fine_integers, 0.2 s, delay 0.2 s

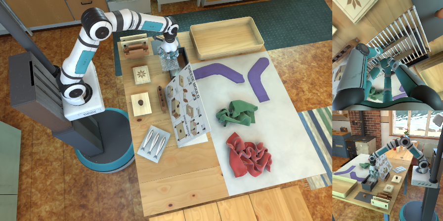R 631 138 177, 0 0 -100, 99 -12 0, 34, tips 0 -32 146, 3 4 148, 12 18 144, -12 17 145, -6 -1 145. Base. Camera 335 -633 1252, 14 36 -92, 95 -32 2
63080,13813,17698,-23498,-20814,29,3367,0,-3206,14638,283,396,14774,1201,1751,14439,-1211,1742,14495,-607,-92,14530,0,0,0

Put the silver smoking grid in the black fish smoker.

70016,12811,15828,-23581,-20734,34,1878,0,-1841,14102,-1682,546,13557,1306,448,13939,-1255,445,13990,1009,324,13397,2,-22,-4
